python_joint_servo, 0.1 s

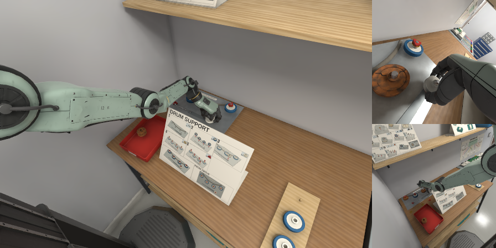R joints -12 42 30 -39 -73 99, 728 10 45, 0 0 -100, 26 -97 0, 47, tips 20 22 149, 31 88 150, 8 88 150, -13 52 68. Torso joints 821. Base. Camera 123 -403 855, 45 47 -76, 62 -77 -10
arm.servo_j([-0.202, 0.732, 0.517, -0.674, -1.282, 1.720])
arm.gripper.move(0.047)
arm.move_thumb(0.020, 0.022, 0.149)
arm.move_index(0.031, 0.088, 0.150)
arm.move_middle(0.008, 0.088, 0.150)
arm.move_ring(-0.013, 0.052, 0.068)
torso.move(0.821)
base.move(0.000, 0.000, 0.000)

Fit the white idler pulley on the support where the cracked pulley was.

arm.servo_j([-0.202, 0.738, 0.496, -0.677, -1.270, 1.731])
arm.gripper.move(0.032)
arm.move_thumb(0.021, 0.039, 0.146)
arm.move_index(0.030, 0.080, 0.148)
arm.move_middle(0.008, 0.081, 0.148)
